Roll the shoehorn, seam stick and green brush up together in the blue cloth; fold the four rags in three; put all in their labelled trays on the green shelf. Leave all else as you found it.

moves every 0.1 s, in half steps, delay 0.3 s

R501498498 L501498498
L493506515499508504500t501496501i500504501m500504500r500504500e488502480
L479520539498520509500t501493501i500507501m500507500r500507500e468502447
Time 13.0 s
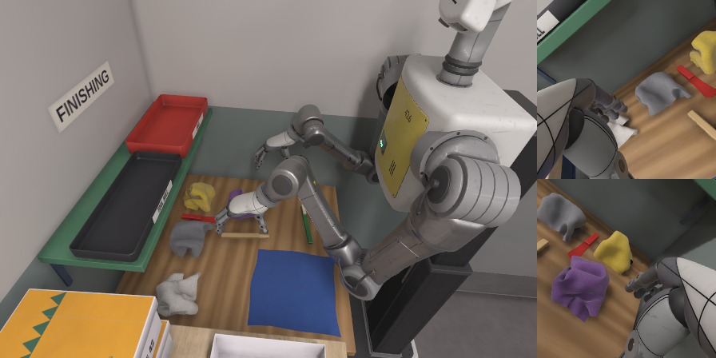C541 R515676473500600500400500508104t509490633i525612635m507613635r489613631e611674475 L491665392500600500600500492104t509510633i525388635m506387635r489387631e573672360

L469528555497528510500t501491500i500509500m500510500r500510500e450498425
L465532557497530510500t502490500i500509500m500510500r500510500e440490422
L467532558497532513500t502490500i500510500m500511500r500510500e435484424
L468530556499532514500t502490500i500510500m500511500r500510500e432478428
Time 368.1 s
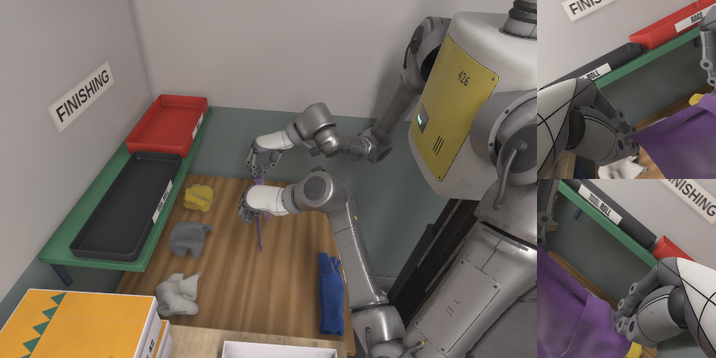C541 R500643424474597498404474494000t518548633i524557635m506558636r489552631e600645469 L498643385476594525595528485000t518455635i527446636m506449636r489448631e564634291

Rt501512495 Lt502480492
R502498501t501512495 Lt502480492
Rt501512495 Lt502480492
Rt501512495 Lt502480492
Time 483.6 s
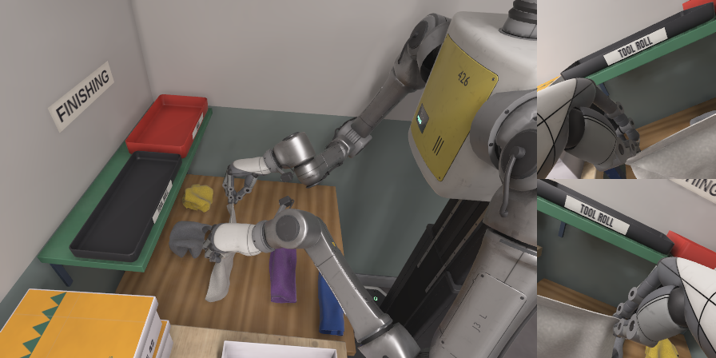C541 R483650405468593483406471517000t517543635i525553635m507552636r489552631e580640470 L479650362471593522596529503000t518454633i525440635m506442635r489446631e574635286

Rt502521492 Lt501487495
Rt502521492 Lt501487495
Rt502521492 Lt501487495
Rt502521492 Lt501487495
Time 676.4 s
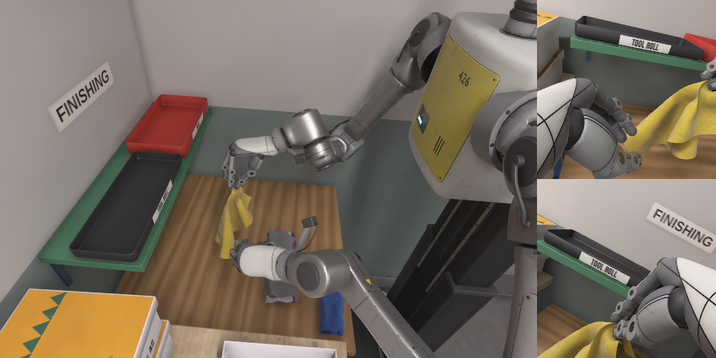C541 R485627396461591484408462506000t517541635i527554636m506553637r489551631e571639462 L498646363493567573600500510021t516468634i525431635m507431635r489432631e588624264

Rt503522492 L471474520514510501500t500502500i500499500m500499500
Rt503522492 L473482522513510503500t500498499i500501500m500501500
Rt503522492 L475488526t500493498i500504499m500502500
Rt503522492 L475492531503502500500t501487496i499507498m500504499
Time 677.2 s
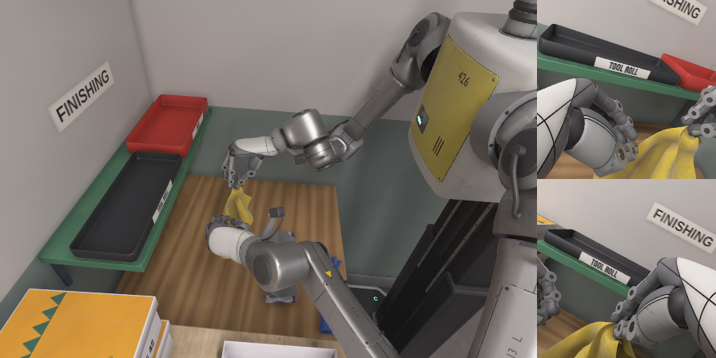C541 R484627396461591484408462506000t517541635i527554636m506553637r489551631e571639462 L485637371502556583600500497002t518455631i524439633m507435634r489433631e569618264

Rt503522492 L497502533e486518530
Rt503522492 L501506531e491518528
Rt503522492 L505512527
Rt503522492 L504514524
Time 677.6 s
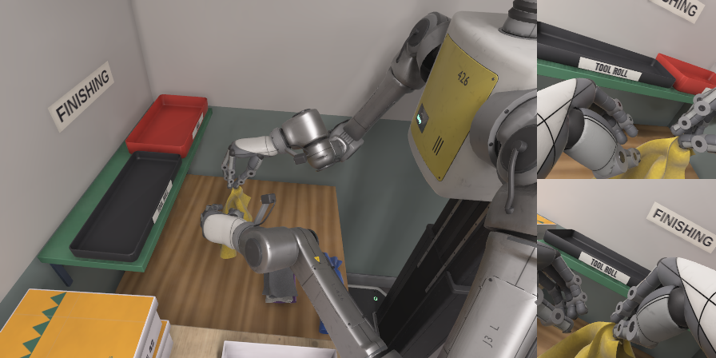C541 R484627396461591484408462506000t517541635i527554636m506553637r489551631e571639462 L481636380503556583600499497015t516464634i525433635m507434635r489433631e563620270

Rt503522492 L504514518
Rt503522492 L502510514
Rt503522492 L502506507
Rt503522492
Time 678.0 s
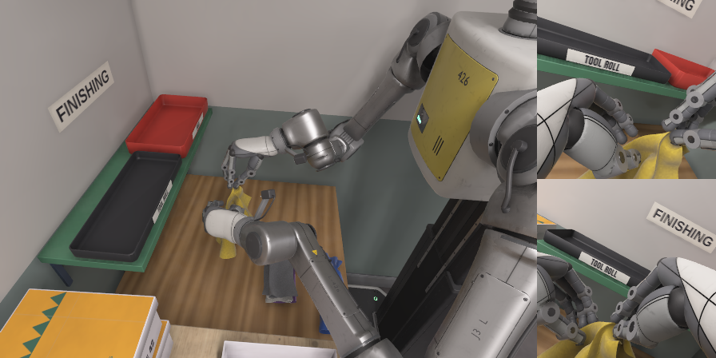C541 R484627396461591484408462506000t517541635i527554636m506553637r489551631e571639462 L481639385502556583600499497015t516465634i525433635m507434635r489433631e563624276

Rt503522492
Rt503522492
Rt503522492
Rt503522492
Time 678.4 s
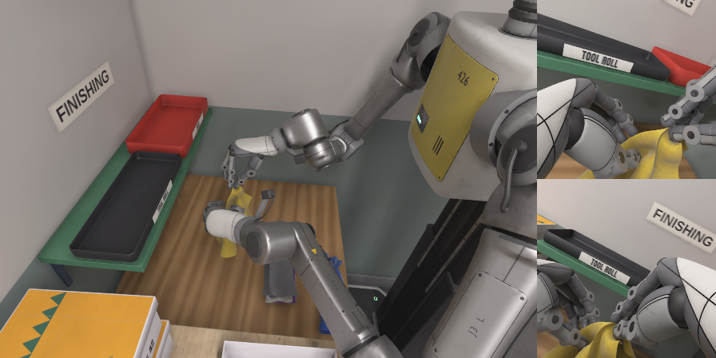C541 R484627396461591484408462506000t517541635i527554636m506553637r489551631e571639462 L481640386502556583600499497015t516465634i525433635m507434635r489433631e563626277

Rt503522492
Rt503522492
Rt503522492
Rt503522492
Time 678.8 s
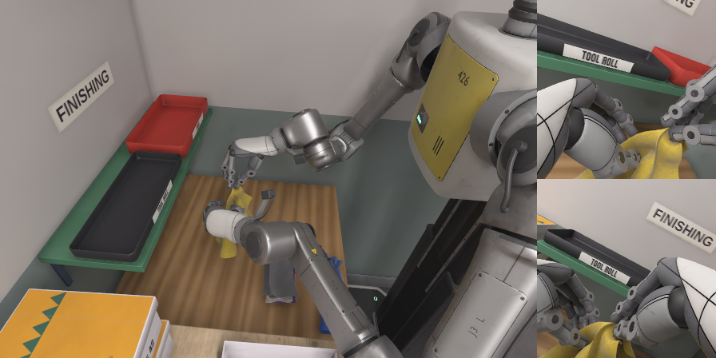C541 R484627396461591484408462506000t517541635i527554636m506553637r489551631e571639462 L481640386502556583600499498015t516465634i525433635m507434635r489433631e563626277

Rt503522492
Rt503522492
Rt503522492
Rt503522492
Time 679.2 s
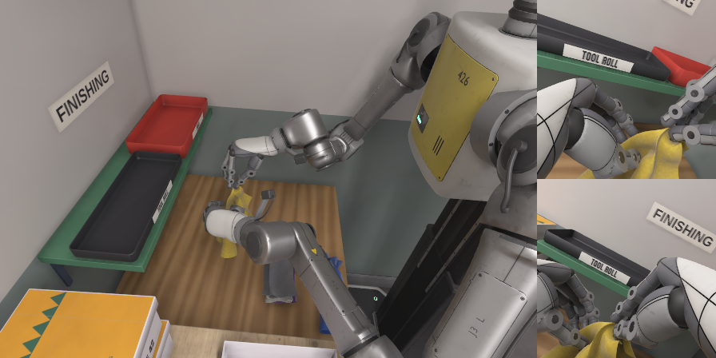C541 R484627396461591484408462506000t517541635i527554636m506553637r489551631e571639462 L481640386502556583600499498015t516465634i525433635m507434635r489433631e563626277

Rt503522492
Rt503522492
Rt503522492
Rt503522492 L503498502
Rt503522492 L503500505
Rt503522492 L503502510i500501500m500501500r500501500
Rt503522492 Lt500497500i500505500m500504500r500505500
Rt503522492 L502500504t501496500m500505500
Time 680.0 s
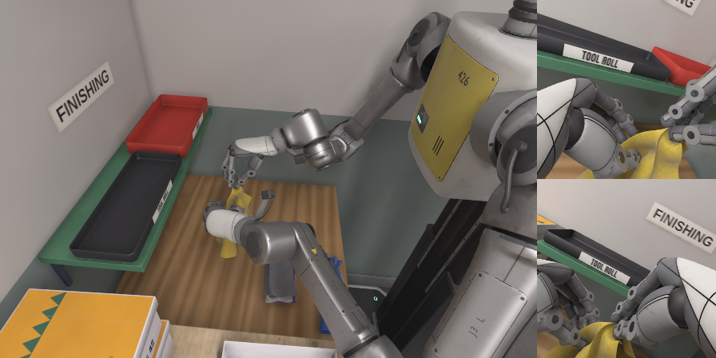C541 R484627396461591484408462506000t517541635i527554636m506553637r489551631e571639462 L481640386502556583600499498015t516465634i525433635m507434635r489433631e563626277

Rt503522492 Li500505500m500505500r500505500
Rt503522492 Lt500497500i500505500m500505500r500505500
Rt503522492 Lt500497501i500505500m500505500r500505500
Rt503522492 Li500506500m500505500r500505500
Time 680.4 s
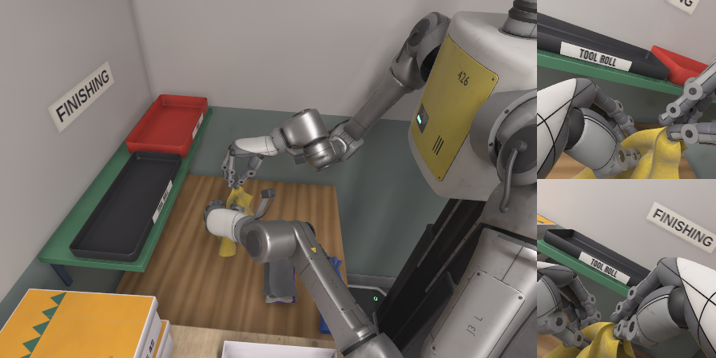C541 R484627396461591484408462506000t517541635i527554636m506553637r489551631e571639462 L481641387502556583600499498009t516463634i525437636m507437635r489437631e563626278

Rt503522492 Lt501496500i500506500m500505500r500505500
Rt503522492 Lt501494500i499507499m500506500r500505500
Rt503522492 Lt501492499m500506499r500505500
Rt503522492 Lt501490497i498506498m499504498
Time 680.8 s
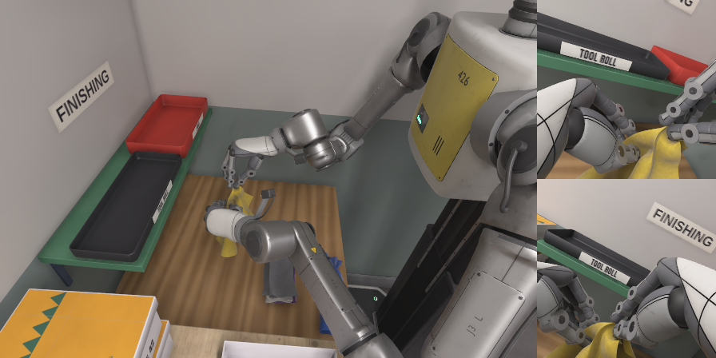C541 R484627396461591484408462506000t517541635i527554636m506553637r489551631e571639462 L481641387502556583600499498001t517460635i525442636m507442635r489442632e563626278

Rt503522492 Lt502482494i497510496m499507496
Rt503522492 Lt503476491i496514494m499509495
Rt503522492 Lt503476492
Rt503522492 Lt503477492
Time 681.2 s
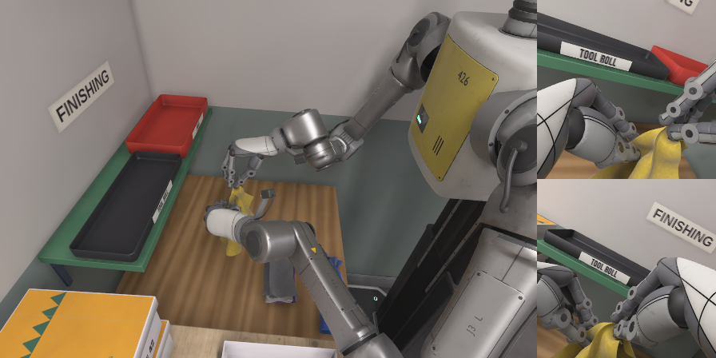C541 R484627396461591484408462506000t517541635i527554636m506553637r489551631e571639462 L481641387502556583600499498000t517460636i526445636m507444637r489448632e563626278

Rt503522492 Lt503477492
Rt503522492 Lt503477492
Rt503522492 Lt503477492
Rt503522492 Lt503477492
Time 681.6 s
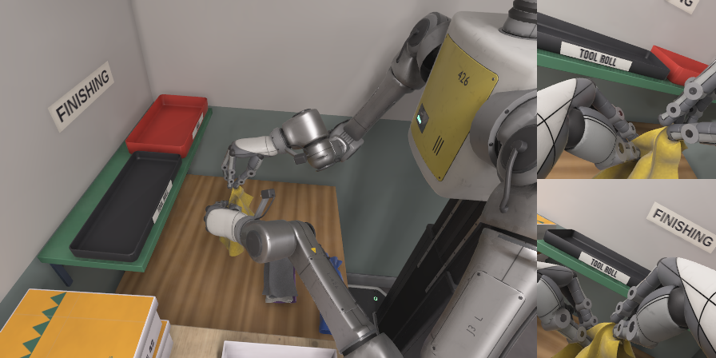C541 R484627396461591484408462506000t517541635i527554636m506553637r489551631e571639462 L481641387502556583600499498000t517460636i524445636m507444637r489449632e563626278

Rt503522492 Lt503477492
Rt503522492 Lt503477492
Rt503522492 Lt503477492
Rt503522492 Lt503477492
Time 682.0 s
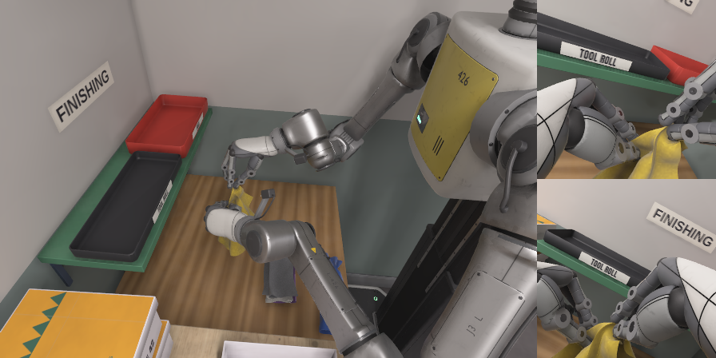C541 R484627396461591484408462506000t517541635i527554636m506553637r489551631e571639462 L481641387502556583600499498000t517460636i524445636m507444637r489449632e563626278

Rt503522492 Lt503477492
Rt503522492 Lt503477492
Rt503522492 Lt503477492
Rt503522492 Lt503477492
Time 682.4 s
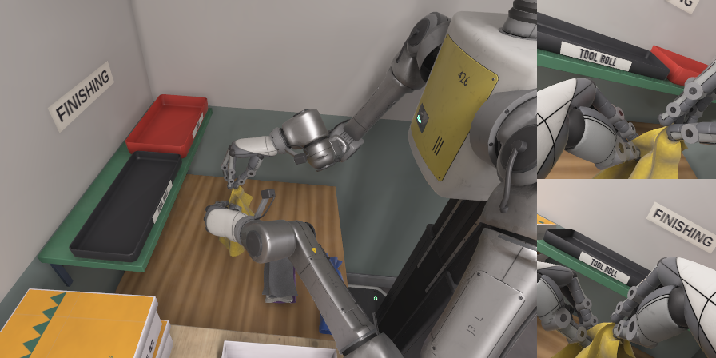C541 R484627396461591484408462506000t517541635i527554636m506553637r489551631e571639462 L481641387502556583600499498000t517460636i524445636m507444637r489449632e563626278

Rt503522492 Lt503477492
Rt503522492 Lt503477492
Rt503522492 Lt503477492
Rt503522492 Lt503477492
Rt503522492 Lt503477492
Rt503522492 Lt503477492
Rt502521492i495489495 Lt503477492
Rt501513495i497496498m500500498r500506501 Lt503477492
Rt499498498i499510501m501512500r500516501 Lt503477492
Rt498488499i500515500m500514500r500519500 Lt503477492
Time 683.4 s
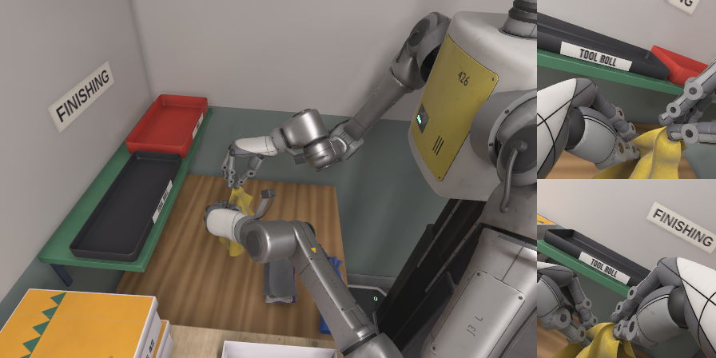C541 R484627396461591484408462506000t517541635i527554636m506553637r489551631e571639462 L481641387502556583600499498000t517460636i524445636m507444637r489449632e563626278

Rt498486500i499517499m500516499r500513500 Lt503477492
Ri499510499m500509499r500507500 Lt503477492
Ri500503499 Lt503477492
Rt500499500i500499500 Lt503477492
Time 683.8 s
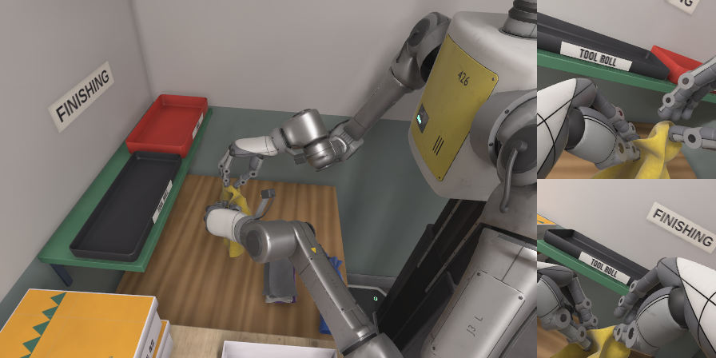C541 R484627396461591484408462506014t516536634i525566636m507565636r489568631e571639462 L481641387502556583600499498000t517460636i524445636m507444637r489449632e563626278

Lt503477492
Lt503477492
Lt503477492
Lt503477492
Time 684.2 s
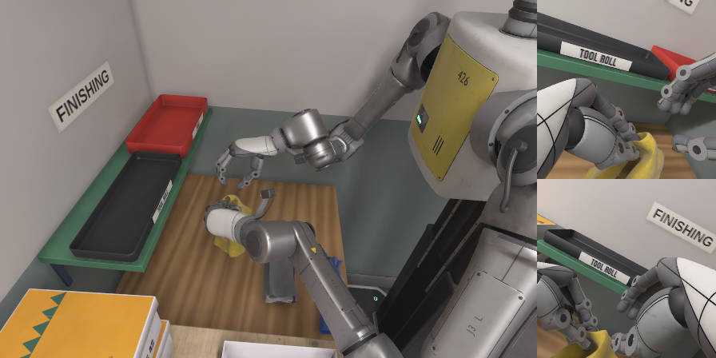C541 R484627396461591484408462506027t515529634i525572635m507572635r489572632e571639462 L481641387502556583600499498000t517460636i524445636m507444637r489449632e563626278

R503498502498500499500 Lt503477492
R503496505494502498500 L501498498497500500500t503477492
R504492508489504494500 L502494494494500501500t503477492
R506490512488506493500 L503492490493500502500t503477492
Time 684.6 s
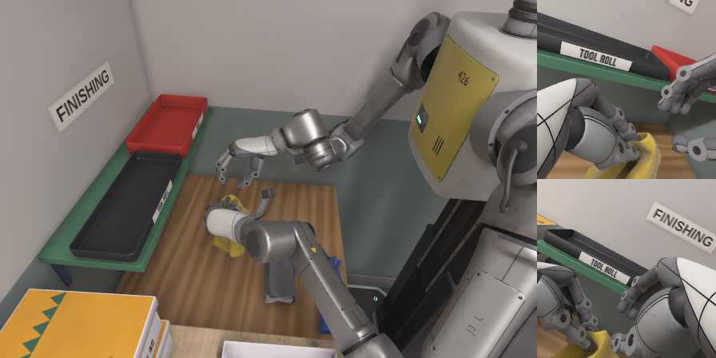C541 R484627396461591484408462506027t515529634i525571635m507572635r489572632e571639462 L481641387502556583600499498000t517460636i524445636m507444637r489449632e563626278

R508488516488506493500 L501490486494500501500t503477492
R508490516488506493500e499498507 L499486479494500501500t503477492
R507492513485506493500e497496513 L498482473493500499500t503477492
R510500510482504494500e510502510 L499482469493500499500t503477492
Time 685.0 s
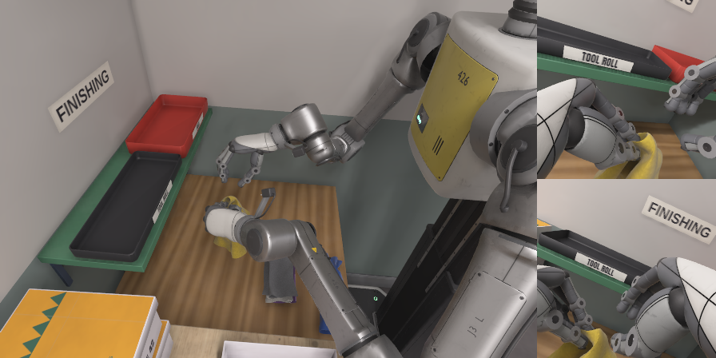C541 R485625398465591478406467512027t515529634i525571635m507572635r489572632e572639461 L481640386502559581600500498000t517460636i524445636m507444637r489449632e562625277

R511510509478504493500e528510504 L500480464493500499500t503477492
R515522507475504493500e540514504 L499478459494500501500t503477492
R518530506475504493500e550516504 L499476456494500501500t503477492
R521538506475504493500 L499476453493502502500t503477492
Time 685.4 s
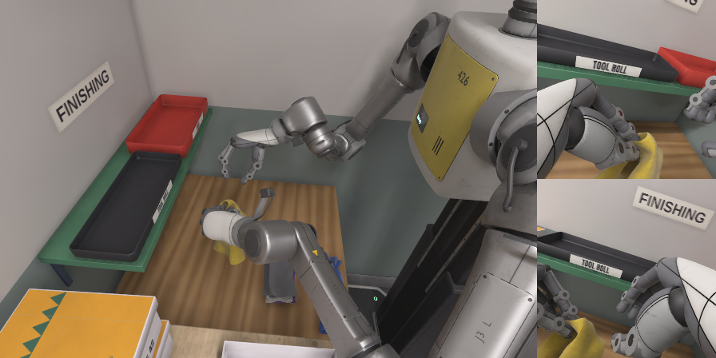C541 R486625400469590469405473519027t515529634i525571635m507572635r489572632e573640463 L481637379502563578600499498000t517460636i524445636m507444637r489449632e561621272

R521540506475502493500 L499478456493502499500t503477492
R521544506475502493500 L499486472496500499500t503477492
R519544508475504493500 Lt503477492
R519540508475504493500 Lt503477492
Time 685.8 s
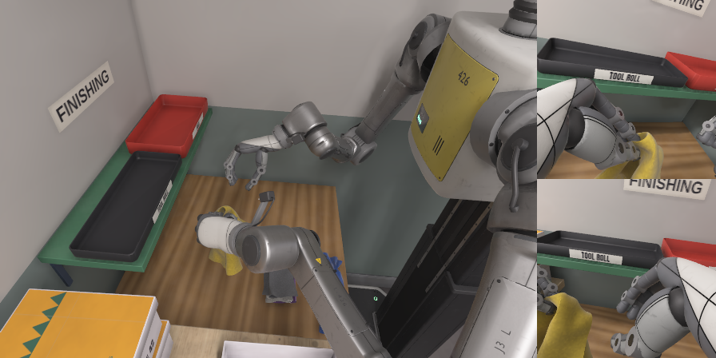C541 R490632400473584454405483525027t515529634i525571635m507572635r489572632e583643464 L480633369502566575600500497000t517460636i524445636m507444637r489449632e560613264

R516534505475504493500 Lt503477492
R512526504475504493500 Lt503477492
R509516505477504494500 Lt503477492
Lt503477492
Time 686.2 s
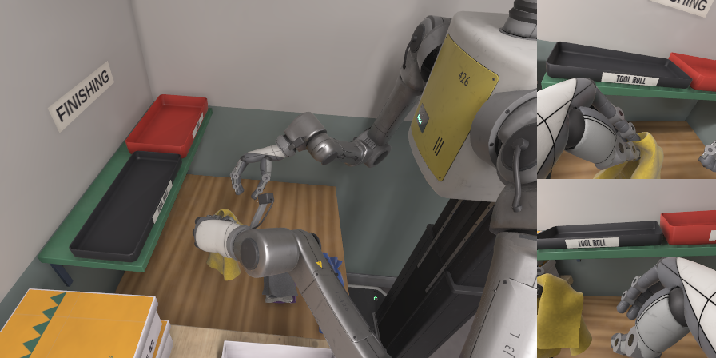C541 R494640400476576440405493529027t515529634i525571635m507572635r489572632e596645464 L480632367502567574600500498000t517460636i524445636m507444637r489449632e560609261

R503502502 Lt503477492
R500498503500500500500 Lt503477492
Lt503477492
R503498502 L503496502t503477492
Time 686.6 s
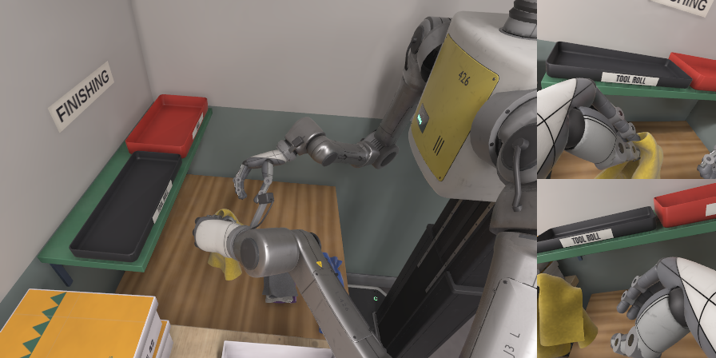C541 R495643400477569431405500532027t515529634i525571635m507572635r489572632e603646464 L480632367502567574600500498000t517460636i524445636m507444637r489449632e560609261

Lt503477492
Lt503477492
Lt503477492
Lt503477492
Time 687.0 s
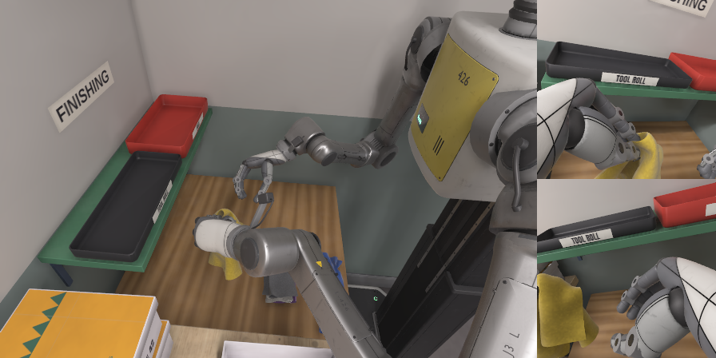C541 R495643401477569431405500532027t515529634i525571635m507572635r489572632e603646464 L480632367502567574600500498000t517460636i524445636m507444637r489449632e560609261

Lt503477492
Lt503477492
Lt503477492
Lt503477492
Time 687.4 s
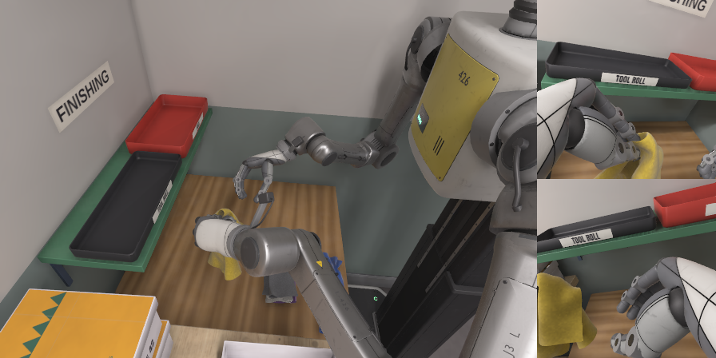C541 R495643401477569431405500532027t515529634i525571635m507572635r489572632e603646464 L480632367502567574600500498000t517460636i524445636m507444637r489449632e560609261

Lt503477492
Lt503477492
Lt503477492
Lt503477492
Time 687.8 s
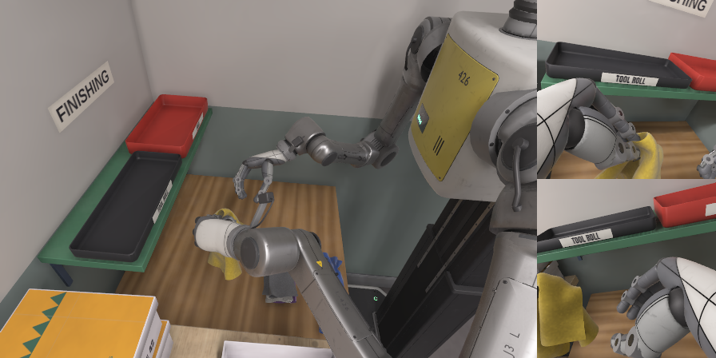C541 R495643401477569431405500532027t515529634i525571635m507572635r489572632e603646464 L480632367502567574600500498000t517460636i524445636m507444637r489449632e560609261

Rt500501500m500499500r500498500 Lt503477492
R498504493497498495500t501504500i500496500m500496500r500495500e486498504 Lt503477492
R495510483491498488500t501505500m500495500e476498501 Lt503477492
R492514481488498483500t500501500i500499500m499500500e471498498 Lt503477492
R494514482488496483500t500506498i500497499m500499499e472500496 Lt503477492
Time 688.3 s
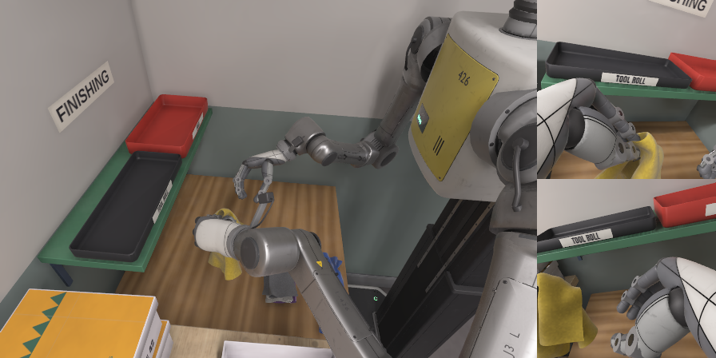C541 R495643400477568431405501532026t515530634i525571635m507572635r489571632e603646464 L480632367502567574600500498000t517460636i524445636m507444637r489449632e560609261

R494510485488496483500t500501500i500498500m500498500e472498496 L502498501t503477492
R496510486488498483500t500503500i500498500m500499500 Lt503477492
R497508488489498481500t500508498i499496499m500498500 Lt503477492
R497508490489496481500t500498500i500501500m500500501 Lt503477492
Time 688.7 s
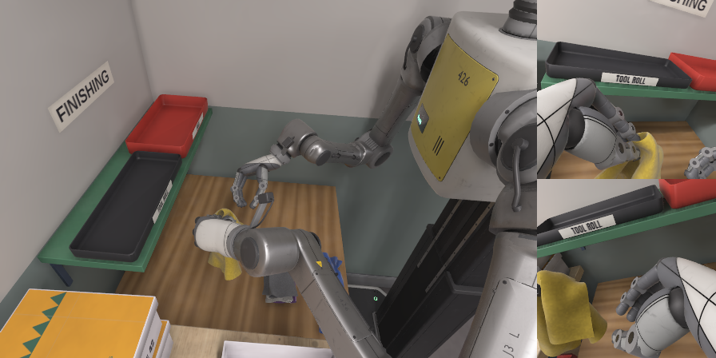C541 R493646396486565426405512529019t516534634i525568635m506569635r489567632e598646463 L480632367502567574600500498000t517460636i524445636m507444637r489449632e560609261

R498506493488496483500t499500500i500499500m500499500 Lt503477492
R497506495490496484500t499495502i501502501 Lt503477492
R497502498490496484500 Lt503477492
R499502502491498483500 Lt503477492
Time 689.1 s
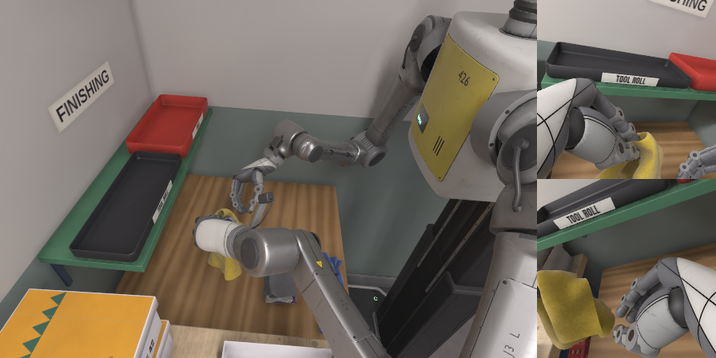C541 R493648393497559419408529525013t516537633i524565635m506567635r489567632e593645463 L480632367502567574600500498000t517460636i524445636m507444637r489449632e560609261

R502500501491498488500 Lt503477492
Lt503477492
Lt503477492
Lt503477492
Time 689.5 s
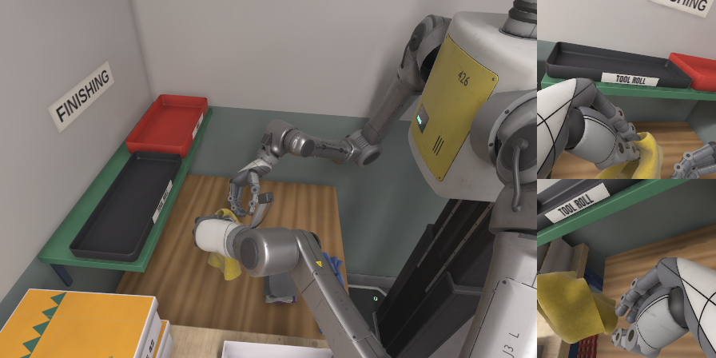C541 R492649392505553415411542520016t516534635i525566635m506566635r489567632e589644463 L480632367502567574600500498000t517460636i524445636m507444637r489449632e560609261

Lt503477492
Lt503477492
Ri500501500m500501500 Lt503477492
R511508493t500498500i500502500m500502501r500502500 Lt503477492
R520518480e510502503 Lt503477492
R525522474m500501500e509498515 Lt503477492
R523520477e507500511 Lt503477492
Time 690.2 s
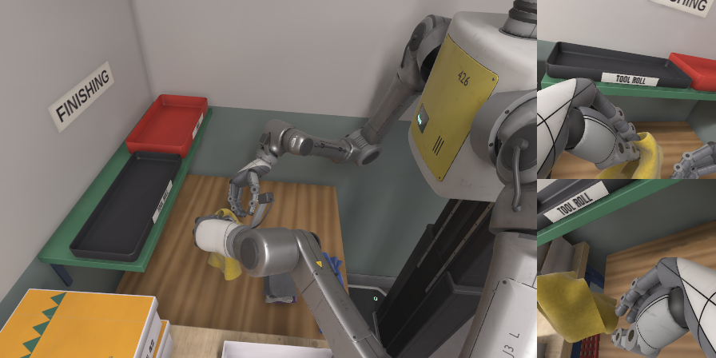C541 R492649392506552415412543519016t516534635i525566635m506566635r489567632e589644463 L480632367502567574600500498000t517460636i524445636m507444637r489449632e560609261

R517516478500500500500e508502493 Lt503477492
R512512479e504504485 Lt503477492
R507508478e497500490 Lt503477492
R503506480e490498497 Lt503477492
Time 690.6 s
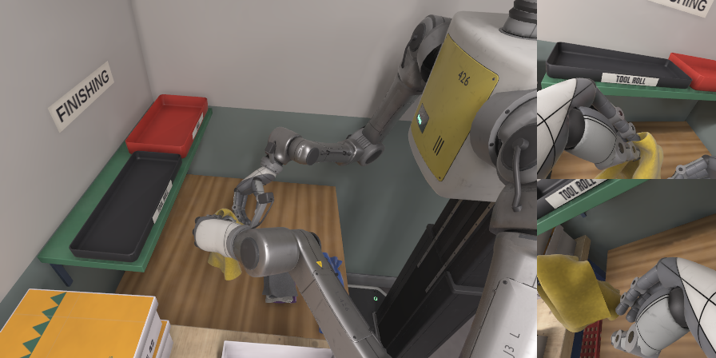C541 R496653387506552415412542519020t516532635i525568635m506568635r489569632e591644465 L480632367502567574600500498000t517460636i524445636m507444637r489449632e560609261

R501502483e485496503 Lt503477492
R500502487e484496508 Lt503477492
R499498494e484496508 Lt503477492
R497492500e486496504 Lt503477492
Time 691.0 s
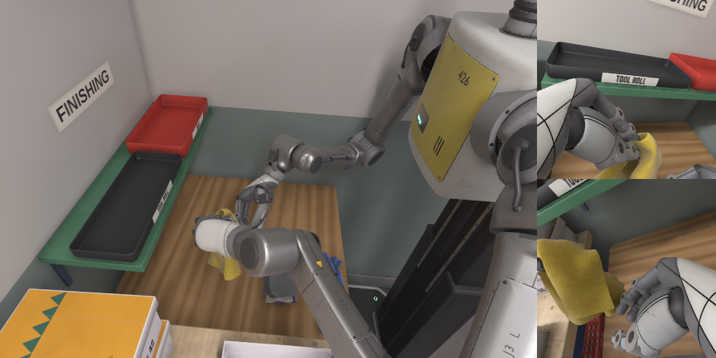C541 R497655382506552415412543519020t516532635i525568635m506568635r489569632e591645463 L480632367502567574600500498000t517460636i524445636m507444637r489449632e560609261

R493486502 Lt503477492
R490484503 Lt503477492
R488482503 Lt503477492
R486478504 Lt503477492
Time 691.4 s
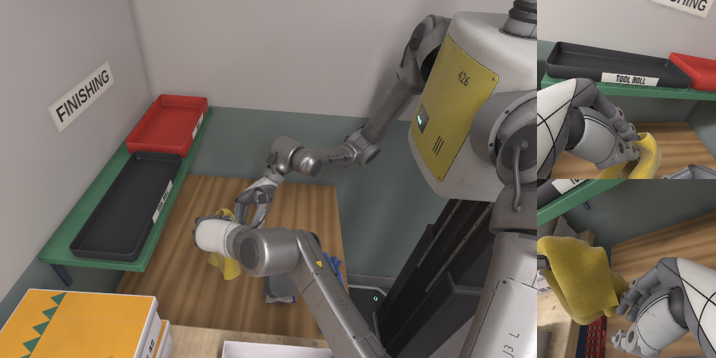C541 R497655380506552415412543519020t516532635i525568635m506568635r489569632e589644464 L480632367502567574600500498000t517460636i524445636m507444637r489449632e560609261

R486478504 Lt503477492
R488480503 Lt503477492
R490484503 Lt503477492
R493490502 Lt503477492
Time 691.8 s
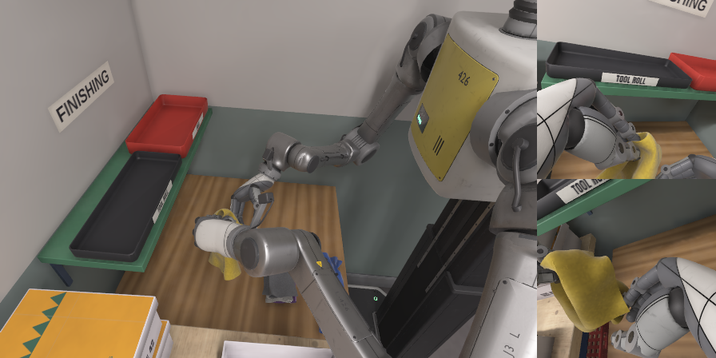C541 R494652380506552415412543519020t516532635i525568635m506568635r489569632e585643464 L480632367502567574600500498000t517460636i524445636m507444637r489449632e560609261

R499494502 Lt503477492
Lt503477492
Lt503477492
Lt503477492
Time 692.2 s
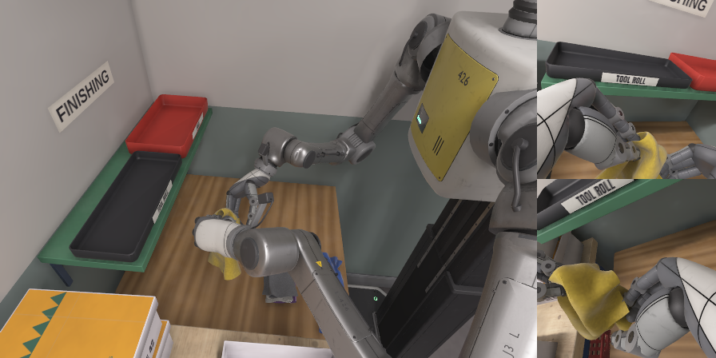C541 R491649381506552415412543519020t516532635i525568635m506568635r489569632e582642464 L480632367502567574600500498000t517460636i524445636m507444637r489449632e560609261

Lt503477492
Lt503477492
Lt503477492
Lt503477492
R503498502 Lt503477492
Lt503477492
Lt503477492
R503498502 Lt503477492
Lt503477492
Lt503477492
